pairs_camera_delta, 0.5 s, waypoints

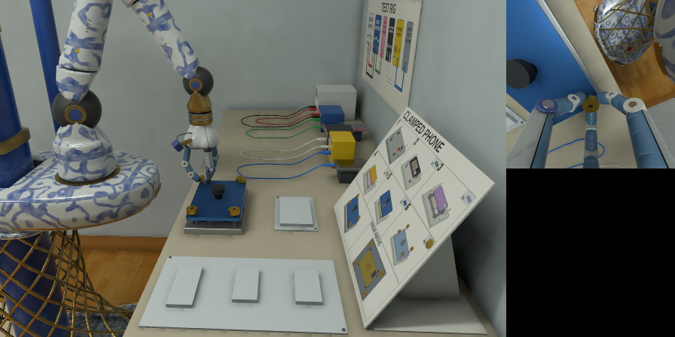R -129 22 1118, 2 92 39, -43 -34 83, 20, tips 0 -17 147, 16 9 146, -15 10 146. Base. Camera 505, -1 -92 -38

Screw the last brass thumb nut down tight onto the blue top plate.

position x=+0 y=+0 z=+0 rotation rx=+0.8 ry=+62.3 rz=+26.5 grip=-15 thumb thumb_x=+0 thumb_y=+10 thumb_z=-4 index index_x=-11 index_y=-6 index_z=-6 middle middle_x=+10 middle_y=-8 middle_z=-6 | base forward=+0 left=+0 turn_left=+0.0
